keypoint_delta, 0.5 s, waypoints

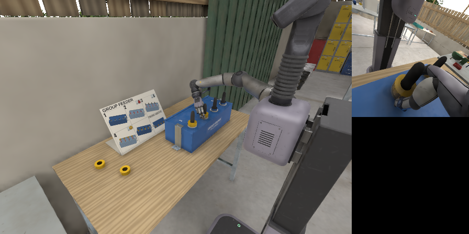R 176 538 963, 36 93 -9, -22 -1 -98, 58, tips 13 3 104, 20 75 105, 6 74 105, -8 34 55. Base. Camera 713, 0 50 86, 100 0 0

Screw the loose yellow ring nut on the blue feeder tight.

R521499451376499565549500626t500500500i500500500m500500500r500500500 B500500500
